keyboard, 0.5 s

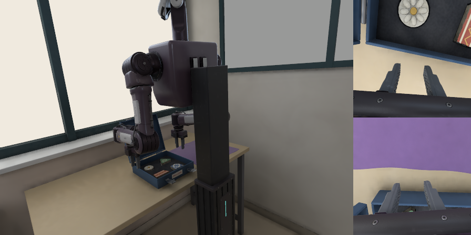R -13 515 1285, 0 100 1, 76 0 -66, 41. L -277 517 1045, 1 100 1, 76 0 -65, 40. Base. Camera 612, -2 23 97, 100 7 0

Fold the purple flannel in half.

R> d2 w1 L> d2 w1 B -18 -100 -2.1
